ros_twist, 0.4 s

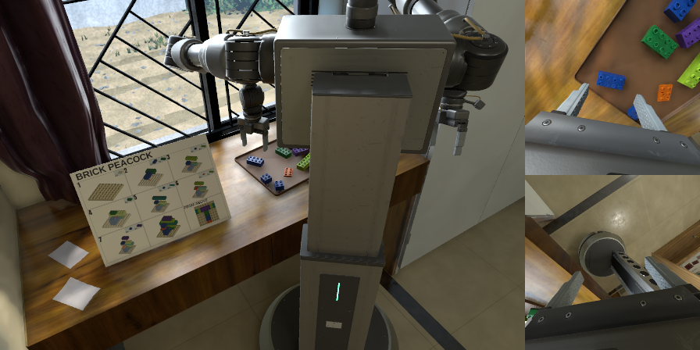R 251 -314 217, -35 1 -94, -87 -37 32, 110. L 388 325 93, 0 0 -100, -31 -95 0, 80. Base. Camera -810 65 924, 77 15 -63, 15 -99 -5

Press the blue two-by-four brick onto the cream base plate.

right_twist: {linear: {x: 0.000, y: 0.000, z: 0.000}, angular: {x: 0.00, y: 0.00, z: 0.00}}
right_gripper: {position: 0.110}
left_twist: {linear: {x: 0.001, y: -0.001, z: -0.039}, angular: {x: 0.00, y: 0.00, z: 0.00}}
left_gripper: {position: 0.080}
cmd_vel: {linear: {x: 0.000, y: 0.000}, angular: {z: 0.000}}
